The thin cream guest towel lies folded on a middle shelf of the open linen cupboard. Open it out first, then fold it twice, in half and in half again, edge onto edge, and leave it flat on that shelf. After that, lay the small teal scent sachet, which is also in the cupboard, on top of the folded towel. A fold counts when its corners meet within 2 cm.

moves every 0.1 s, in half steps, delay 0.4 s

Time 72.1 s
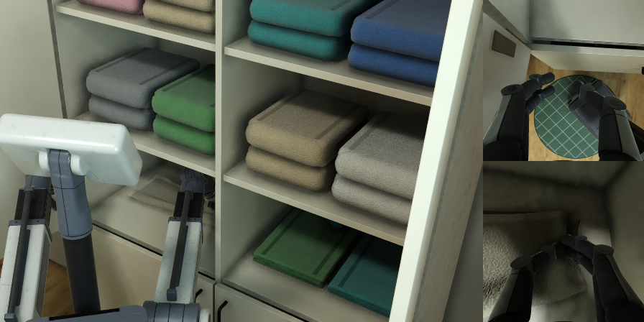C531 R508790654546578541583477450005t500489644i512509645m488512646e478748605 L390775620520593531585500447026t500522645i512479647m488479647e381729578

R505502495504504501500
R505502495504506501500
R505502495504504501500
R505502495504504501500
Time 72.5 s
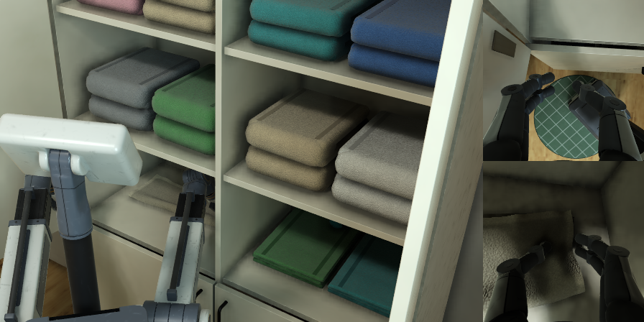C531 R509790653547577542582479447037t500472645i512526647m488526647e479748603 L390775620520593531585500447026t500522645i512479647m488479647e381729578

R505502495504504501500t500500501
R505502495504504501500
R505504495504504501500t500501501
R503504495505504505500t500501500
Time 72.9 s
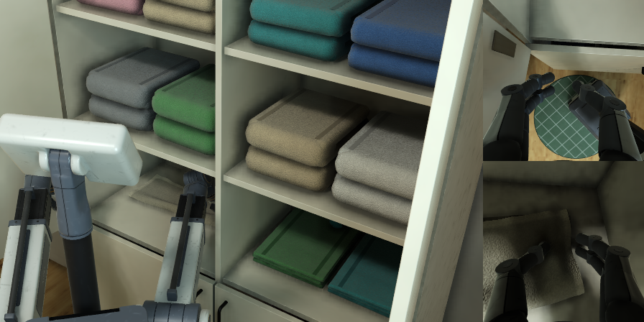C531 R510790653548576543581482444038t500471645i512526647m488526647e480749602 L390775620520593531585500447026t500522645i512479647m488479647e381729578

R501506496507502509500
R502506498507500509500t500501500
R502506498507500509500t500501500
hold
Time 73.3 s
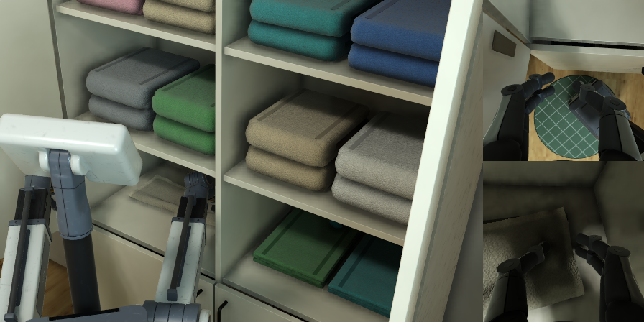C531 R511790652548576544579484441038t500471646i512527647m488526647e481749601 L390775620520593531585500447026t500522645i512479647m488479647e381729578

Rt500501499
hold
hold
R498504500498498500500t500503499i500498499m500497499
